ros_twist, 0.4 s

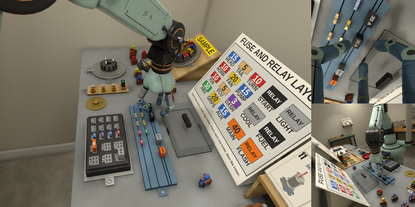R 504 280 68, 0 0 -100, 100 -9 0, 44, tips 0 -30 147, 26 15 146, -26 15 146. Base. Camera 311 -172 520, 29 69 -66, 95 -31 9

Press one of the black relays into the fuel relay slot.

twist: {linear: {x: 0.001, y: -0.002, z: -0.066}, angular: {x: 0.00, y: 0.00, z: -0.02}}
gripper: {position: 0.044}
thumb: {thumb_x: 0.000, thumb_y: 0.000, thumb_z: 0.000}
index: {index_x: 0.000, index_y: 0.000, index_z: 0.000}
middle: {middle_x: 0.000, middle_y: 0.000, middle_z: 0.000}
cmd_vel: {linear: {x: 0.000, y: 0.000}, angular: {z: 0.000}}
